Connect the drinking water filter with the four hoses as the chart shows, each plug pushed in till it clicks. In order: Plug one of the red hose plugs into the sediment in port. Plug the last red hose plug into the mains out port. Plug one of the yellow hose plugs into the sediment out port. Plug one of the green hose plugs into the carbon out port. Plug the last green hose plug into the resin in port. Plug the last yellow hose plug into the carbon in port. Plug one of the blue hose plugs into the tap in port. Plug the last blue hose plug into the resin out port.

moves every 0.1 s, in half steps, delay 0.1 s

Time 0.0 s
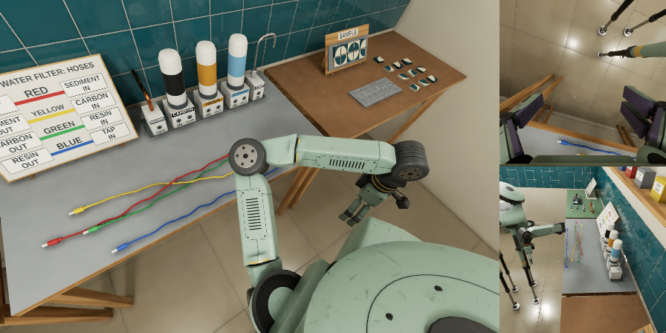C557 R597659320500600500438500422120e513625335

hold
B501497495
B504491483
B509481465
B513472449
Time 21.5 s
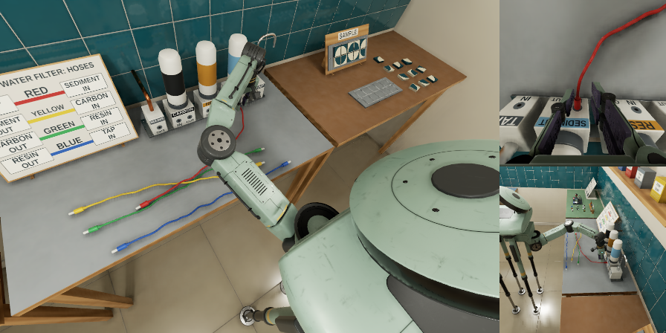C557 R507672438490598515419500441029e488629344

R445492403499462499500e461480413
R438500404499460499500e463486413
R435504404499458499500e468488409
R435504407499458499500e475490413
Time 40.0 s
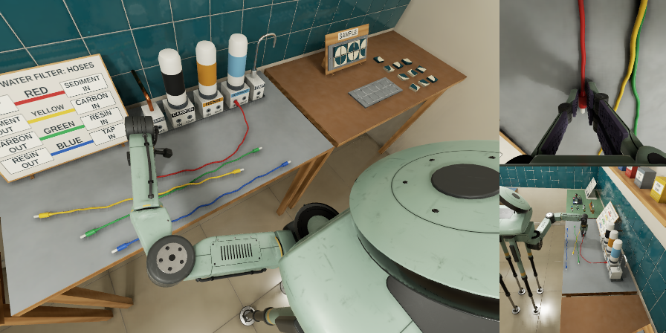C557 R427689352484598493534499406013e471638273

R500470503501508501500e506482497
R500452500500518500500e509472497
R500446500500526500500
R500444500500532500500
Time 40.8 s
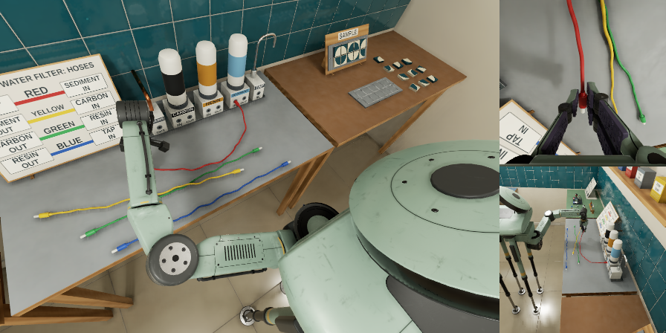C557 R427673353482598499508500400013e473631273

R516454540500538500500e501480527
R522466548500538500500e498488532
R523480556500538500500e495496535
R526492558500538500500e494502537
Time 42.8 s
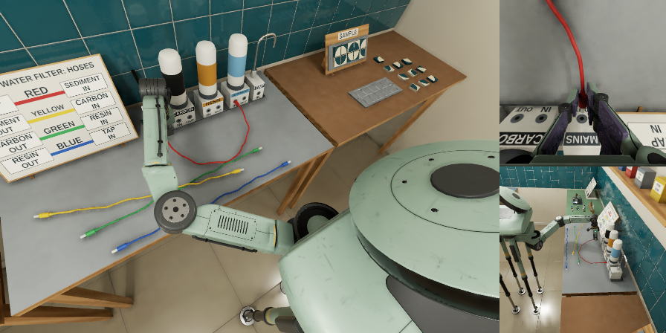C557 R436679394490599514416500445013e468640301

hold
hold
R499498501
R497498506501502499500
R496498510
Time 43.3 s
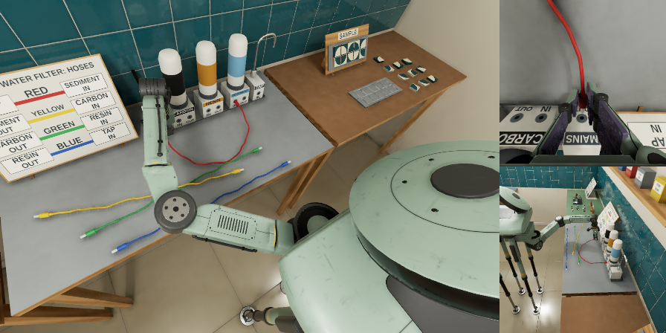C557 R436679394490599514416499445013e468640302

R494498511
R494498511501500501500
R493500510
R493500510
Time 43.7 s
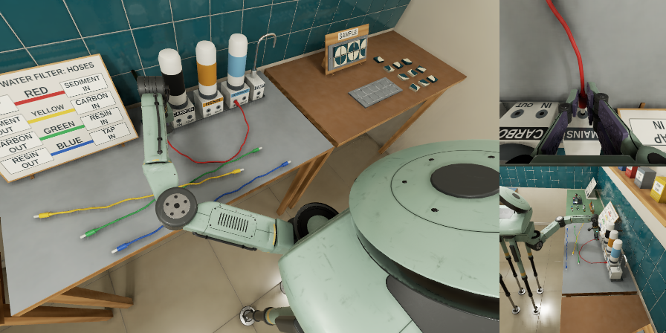C557 R435679396491598515416500446013e468640304

R493500510
R494500511
R494500511
R494500511
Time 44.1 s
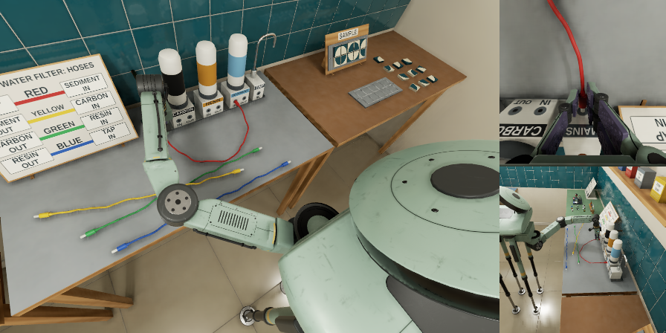C557 R433679398491599515416500446013e469641306

R493500513
R491500514
R493500513
R490500515
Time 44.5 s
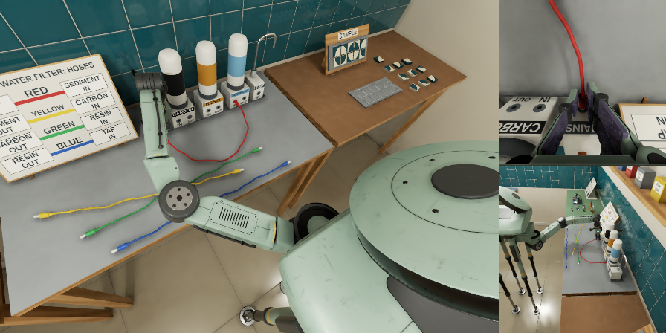C557 R432679399491599514416500446013e469641309

R488500517
R490500518
R493500513
hold
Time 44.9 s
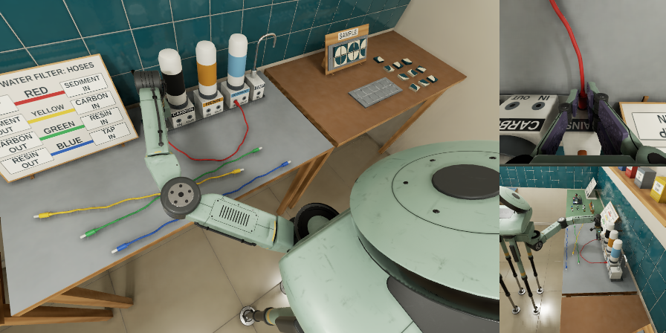C557 R432679400492599513416500446013e470641311

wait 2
R497500506
R501500501504500501516
R501500499
R501500499501500501500
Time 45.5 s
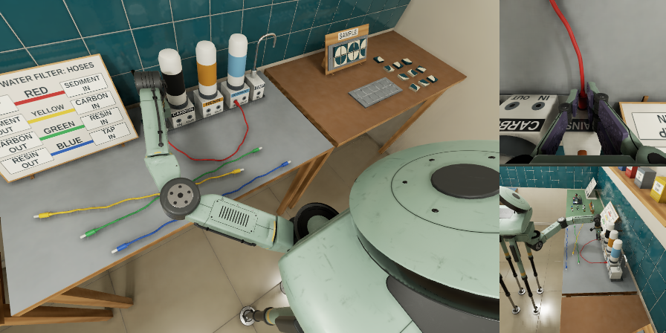C557 R432679400491599514416500446013e469641311

hold
hold
hold
hold
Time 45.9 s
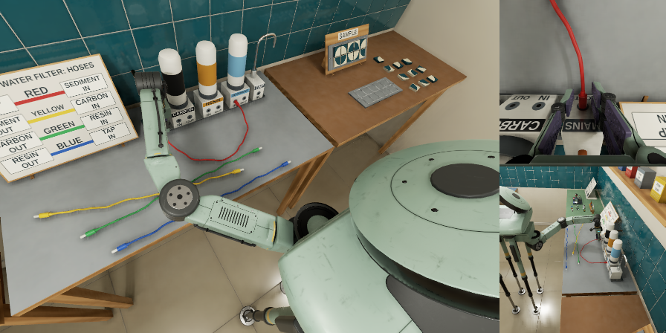C557 R432679400491598515416500446029e469641310

hold
R510486487e500486483
R520472475500502500500e499480470
R526464467500512500500e499482459
R532470469500524500500e498490460
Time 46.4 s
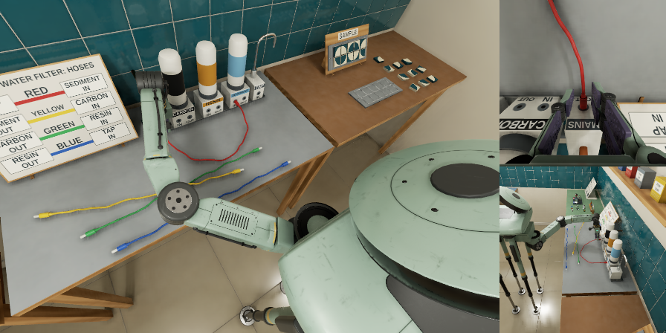C557 R434676397491598515415500447030e469639307

R539476468500534500500e498494458
R549480467500540500500e497498459
R553484468499540499500e498504460
R557490473499542499500e498506463
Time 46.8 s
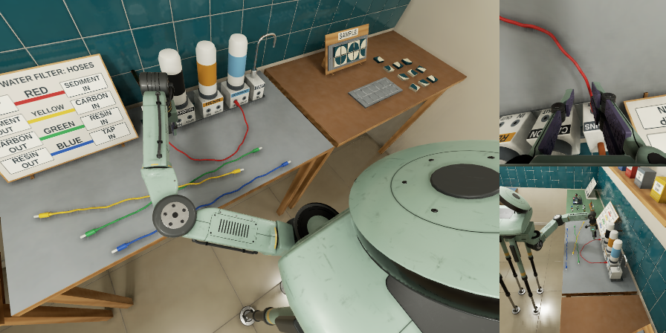C557 R443671390494598517405499469030e469637298

R560498473499542499500e498510466
R560500473500542497500e498512466
R560502476500542497500e499510470
R558502477499542499500e499512476
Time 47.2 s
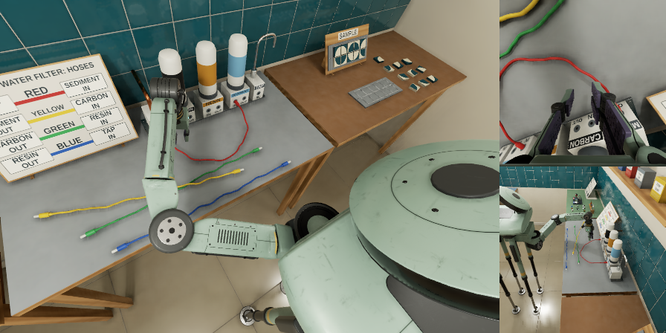C557 R455670385499598518400500498030e468639290

R558504477500540500500e499514479
R558504477499540499500
R560502476499540499500
R560502476499542499500e499512484
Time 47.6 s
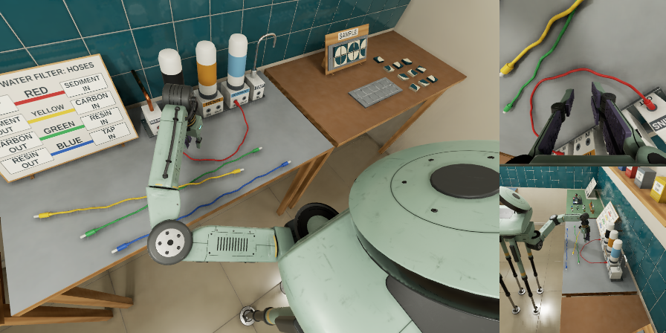C557 R465670380503598518403499523029e468642285

R561504477500542500500e505490476
R558504477500540500500e506484477
R560504476499540499500e503496483
R560502476499542499500e500506492
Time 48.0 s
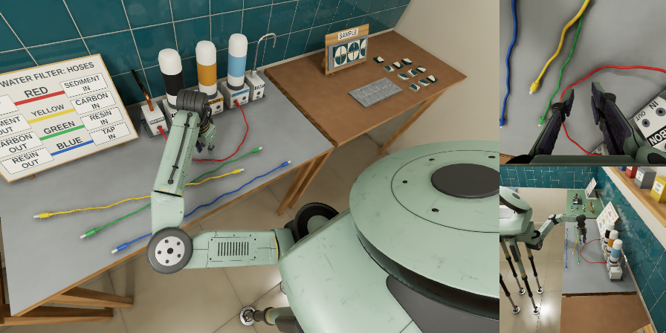C557 R479671375508598516415499553030e468641281

R558502477499542499500
R560502476499542499500e499510496
R558502477499540499500e504486487
R558504474500540500500e507478485
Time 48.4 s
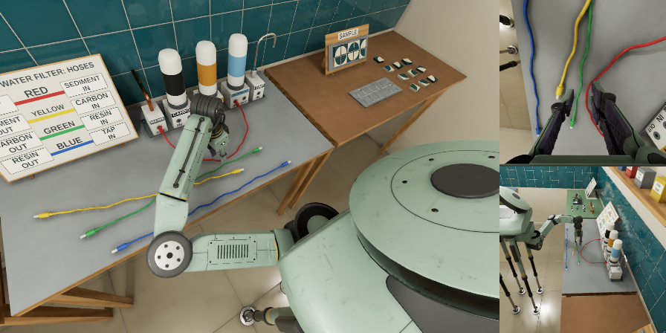C557 R490672370512598512432499573029e468643279

R554502478500536500500e503490494
R548502481499532499500e497508503
R537502487499526499500e496512507
R526502489499520499500e497508506
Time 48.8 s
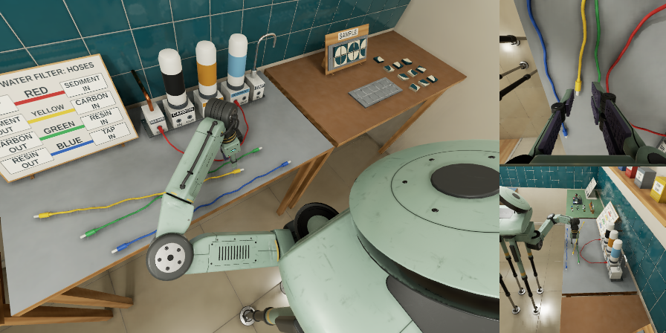C557 R502672365515599508455499589030e469641278

R514500495e499502501
hold
R500500500501500499500
hold
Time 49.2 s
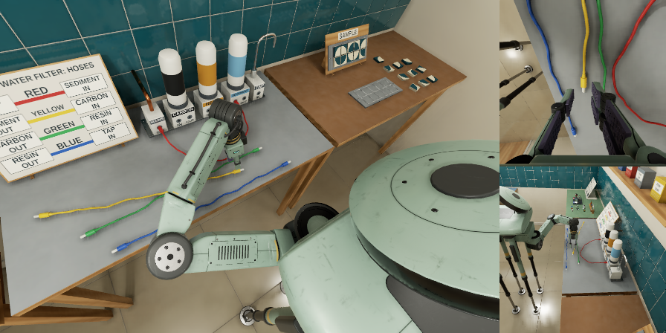C557 R504672364516599507461500592030e469641278

R500500500500500500500
hold
hold
hold
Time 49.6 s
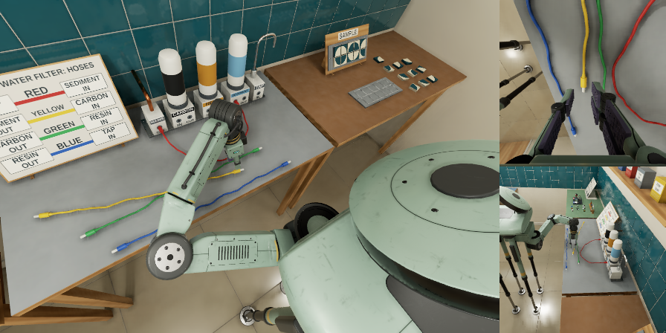C557 R504672364516598507461500592030e469642278

R499514501
R499530501
R496548501
R496556501500502500500e497526494
R497554500
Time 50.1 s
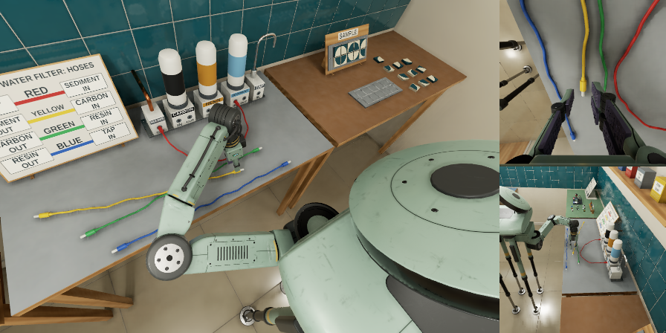C557 R504676364516598507461500592030e468645278

R500546500
R500532500
R499522501
R500512500
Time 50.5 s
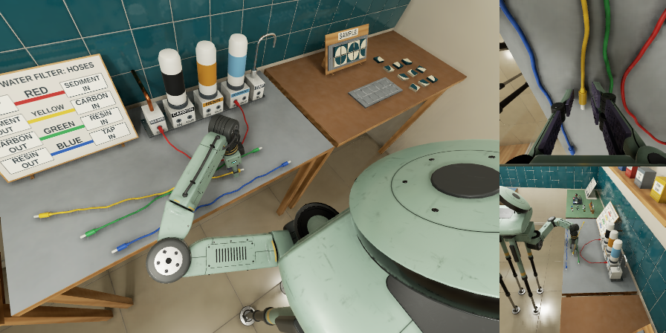C557 R504687365516598507462500592030e468650277

R500506500
R500506500
hold
R500506500499500499470
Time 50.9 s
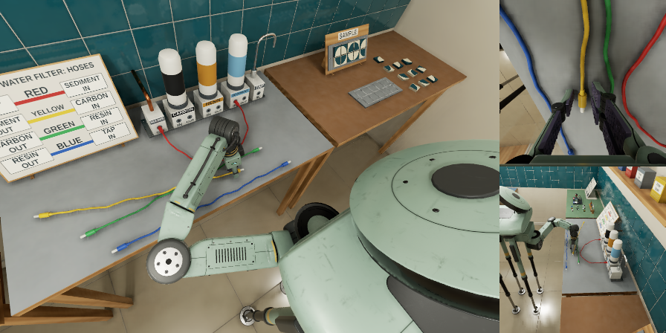C557 R504688365516599507462499592029e468651277

hold
hold
R501506496
hold
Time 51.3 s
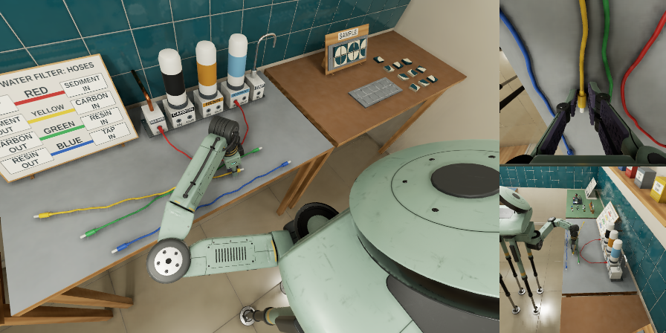C557 R503689365516598508462499592018e467651277

hold
hold
hold
hold
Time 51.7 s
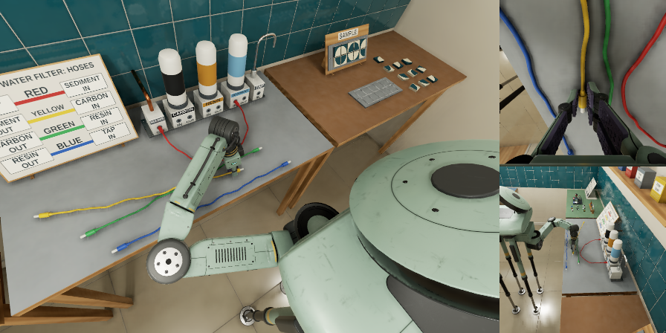C557 R503689365516598508462499592014e468651277

hold
R501484499499498499500
R501462499499496499500e503474503
R500444500499486499500e504462499
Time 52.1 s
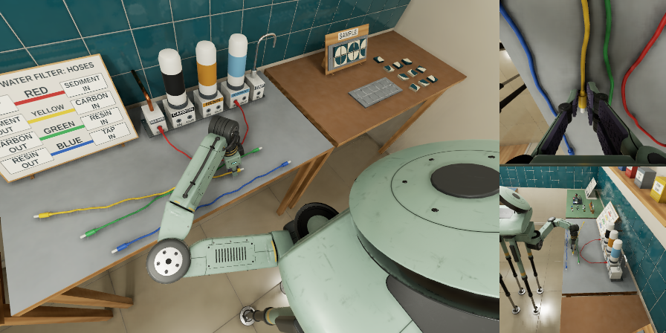C557 R504687365516598507461500592013e468651277

R500436500500474500500e509452497
R501430504500466500500e510448499
R504426510500464500500e513440504
R507428524499462499500
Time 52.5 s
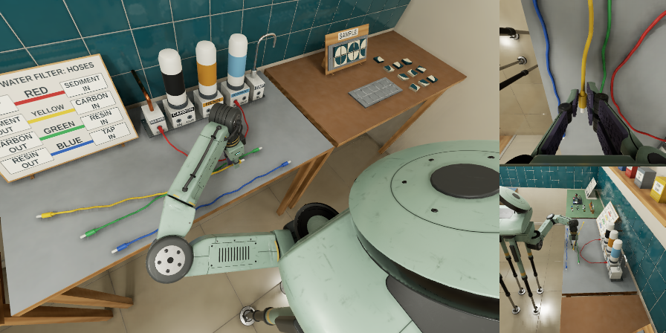C557 R504673365514598510444500583013e469641276

R511434540500460500500
R515450555500460500500
R519466568500460500500e515442555
R520484575500460500500e512458564
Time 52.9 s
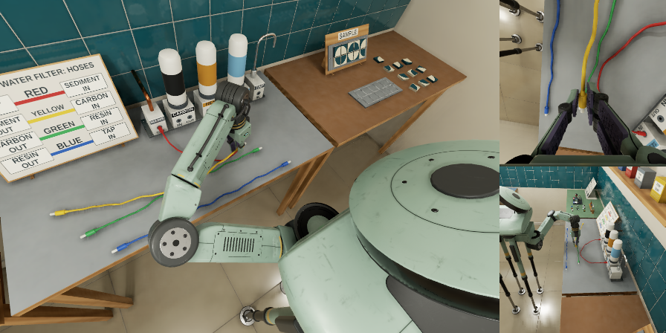C557 R506662372512599513426500567013e472629283

R521496577501460501500e504484574
R523502578503460500500e500500578
R523504581503460500500e501508585
R521504577501460501500e506508584
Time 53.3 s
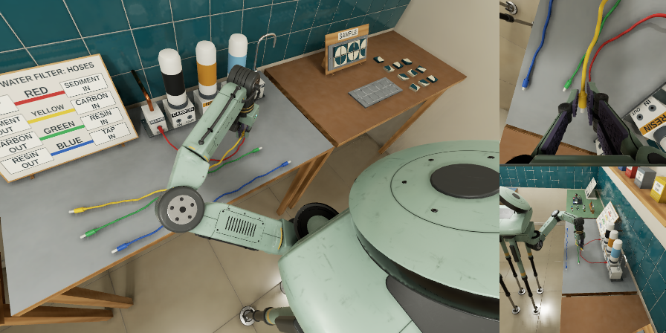C557 R510660388508599515410501544013e473624298

R521504577500460500500e508514586
R521504577500462500500e517500581
R521504577501462501500e524490574
R523502578501460501500e525500578
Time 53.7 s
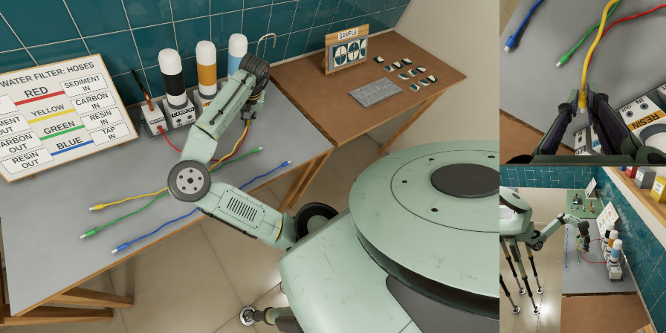C557 R515661405503599516401501514013e475625315

R523502578503460500500e528506581
R521506577503460500500
R523506578501460501500
R521508577501460501500
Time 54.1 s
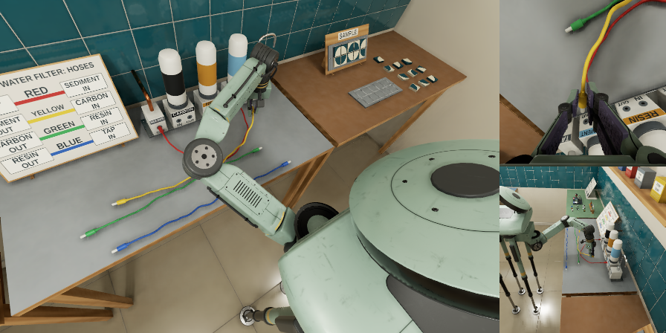C557 R520661421498599517401500485013e482625331

R518512577501462501500
R513524574501462501500
R506536569501462501500e541508555
R496552557503468500500e526518542
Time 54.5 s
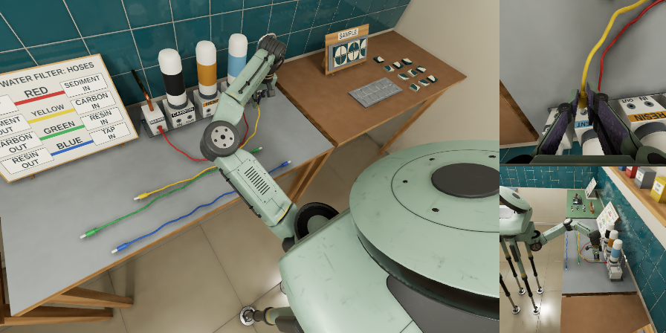C557 R524665437493599515409500459013e492624345

R486562544503476500500e512524527
R481560532
R481550529500496500500
R485530522
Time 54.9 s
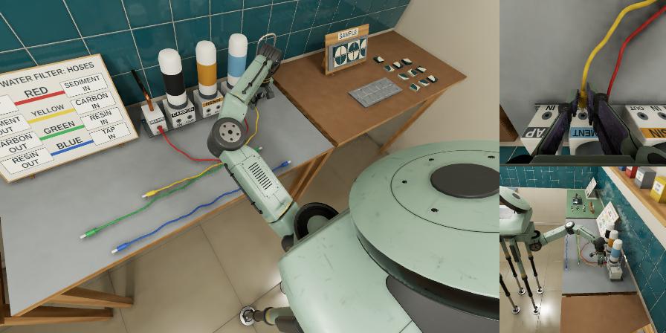C557 R521676446491599514416500446013e496628352

R490516515
hold
hold
hold
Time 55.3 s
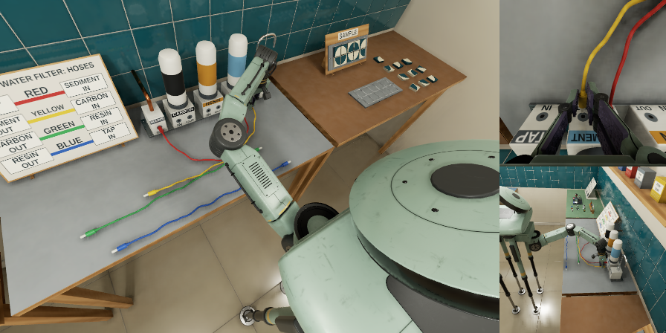C557 R520679448491599514416500446013e497631355

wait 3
R497500503
R494498506500498500500
R494498508500496500500
R494498508
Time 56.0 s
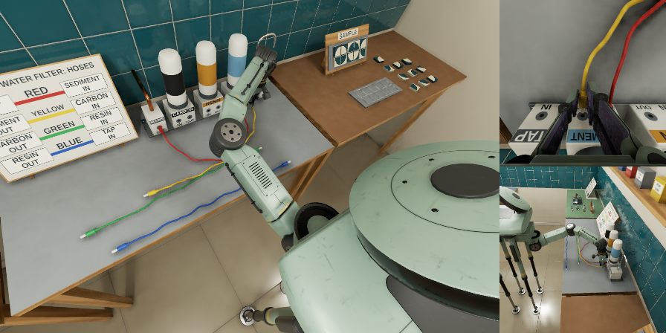C557 R519679449491599514416500446013e497631355

R493500510
R493500510
R494500511
R494500511
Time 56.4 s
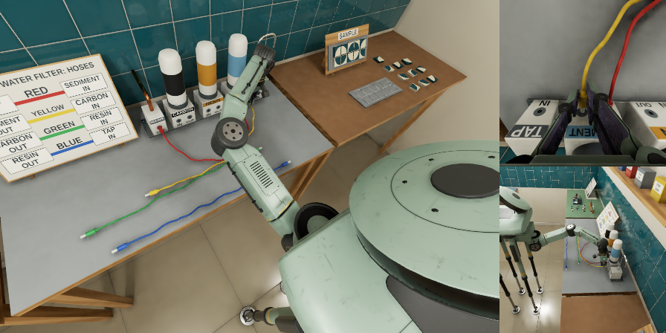C557 R518679451490599514417500445013e498632356

R493500510
R491500511
R491500514
R491500514
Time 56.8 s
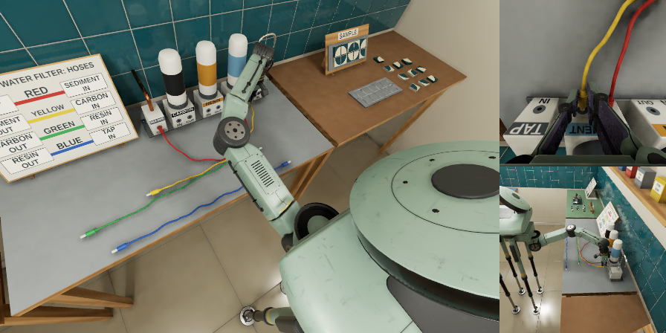C557 R517679452491599514417500445013e499633358

R491500514
R488500517504500501500
R487500518
R490500515
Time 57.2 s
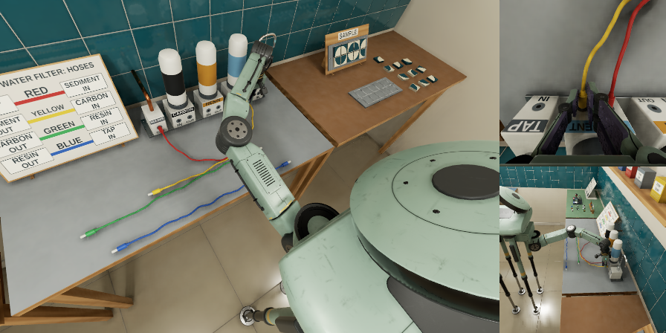C557 R516679454491599513417500445013e501633359

R491500514
hold
hold
hold
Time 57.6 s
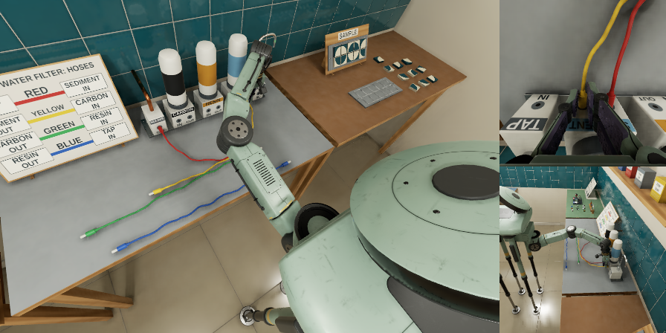C557 R516679454491599512417500445013e501634360

R496500507
R499500501504500501516
R500500500504500501500e493490490
hold
hold
